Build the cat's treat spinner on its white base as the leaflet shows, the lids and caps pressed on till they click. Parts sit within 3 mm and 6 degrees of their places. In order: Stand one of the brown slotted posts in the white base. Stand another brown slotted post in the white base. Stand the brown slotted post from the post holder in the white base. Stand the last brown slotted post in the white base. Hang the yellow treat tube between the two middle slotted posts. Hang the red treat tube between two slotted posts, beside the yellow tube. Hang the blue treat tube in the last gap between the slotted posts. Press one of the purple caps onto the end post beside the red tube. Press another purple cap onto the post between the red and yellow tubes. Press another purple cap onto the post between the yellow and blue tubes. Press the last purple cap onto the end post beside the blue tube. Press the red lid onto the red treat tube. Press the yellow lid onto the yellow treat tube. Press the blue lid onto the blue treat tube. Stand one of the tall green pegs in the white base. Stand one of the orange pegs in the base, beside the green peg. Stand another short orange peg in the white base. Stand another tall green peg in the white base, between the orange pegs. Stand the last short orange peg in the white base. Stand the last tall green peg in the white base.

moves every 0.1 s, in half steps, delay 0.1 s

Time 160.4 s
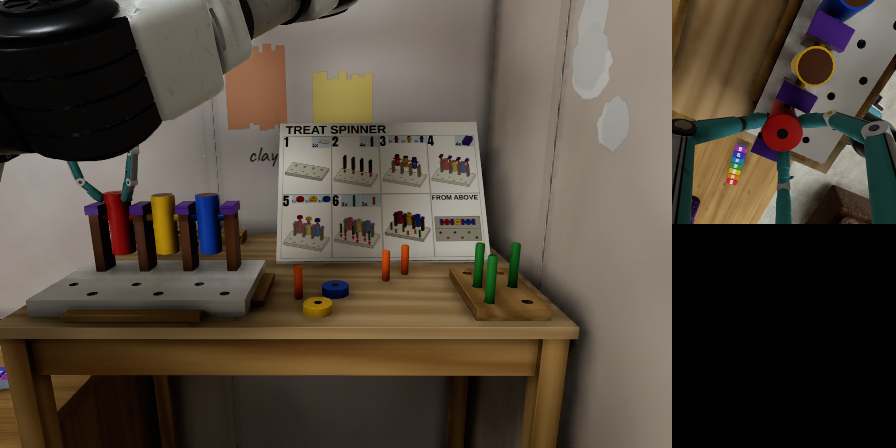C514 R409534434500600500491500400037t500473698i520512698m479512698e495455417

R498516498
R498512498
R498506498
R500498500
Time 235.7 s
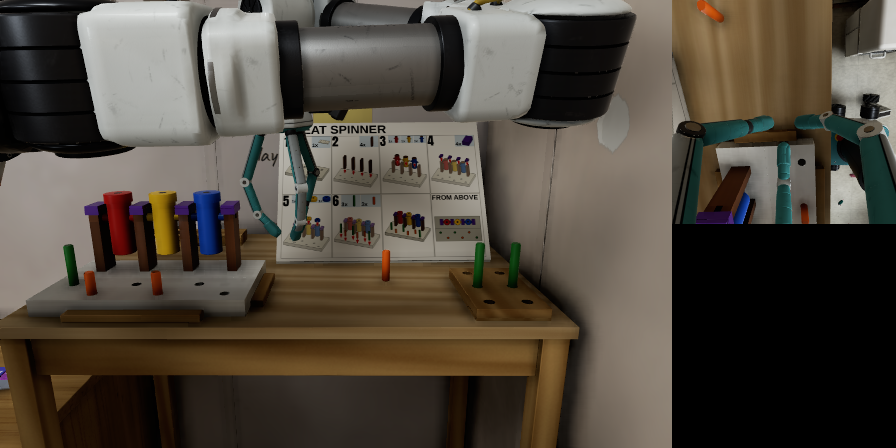C514 R489543411504600506442507419027t500480699i517510699m482510699e546491342

R625490504507500493500e496518407
R626490505507500493500e495518419
R624490506507500493500e491516430
R626492507507500495500e492516440
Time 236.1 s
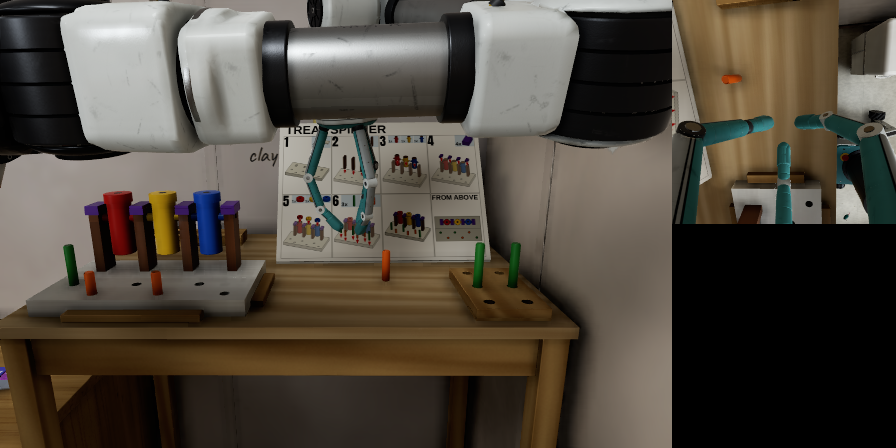C514 R510541412506599509443511419027t500480699i517510699m482510699e545493330

R626496507507500495500
R626496507507500495500
R620498506507500493500
R612500505507500493500
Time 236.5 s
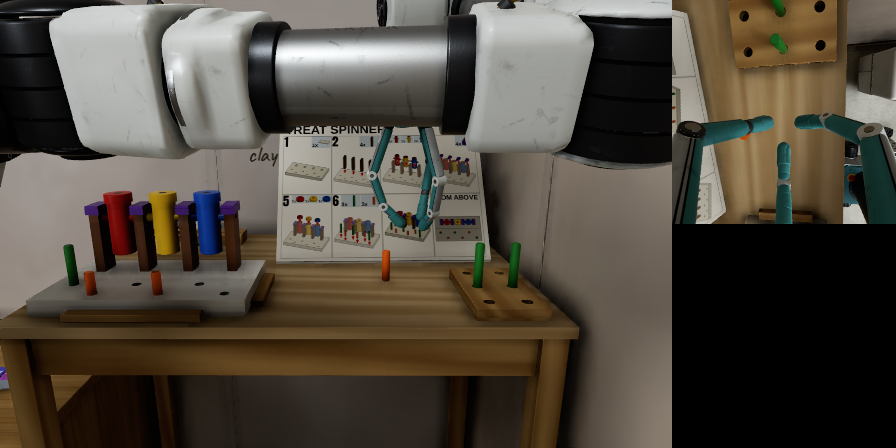C514 R536541414509599513443516419027t500480699i517510699m482510699e543495320

R598502505
R582506503505500495500
R556512501e498506488
R534518498e498512488
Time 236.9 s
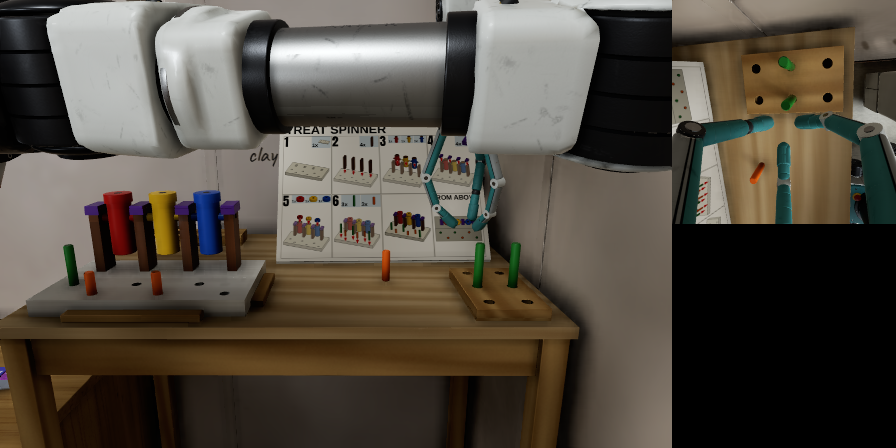C514 R552541415511598516444519420027t500480699i517510699m482510699e543495318

Re499510496
hold
hold
R496498499
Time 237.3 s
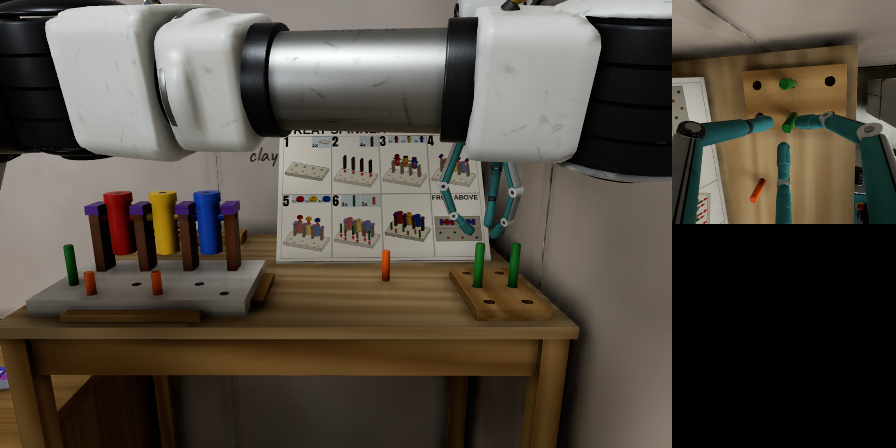C514 R557544415512598517444520420027t500480699i517510699m482510699e543496317

hold
R496500499
R494514499502500500500
R492532497
